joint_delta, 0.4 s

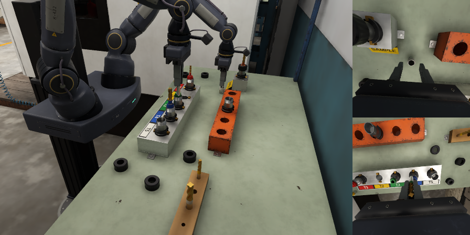R joints -47 27 -27 96 -7 68 25, 427 -77 1055, -1 0 -100, 1 -100 0, 11. L joints 3 39 -10 85 -17 54 0, 527 302 914, 0 0 -100, 1 -100 0, 44. Torso joints 527. Base. Camera 648 -771 1369, -26 81 -53, 95 32 1

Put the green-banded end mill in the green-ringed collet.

R437551535491524484593489 L499500500501500499501500 B500500500
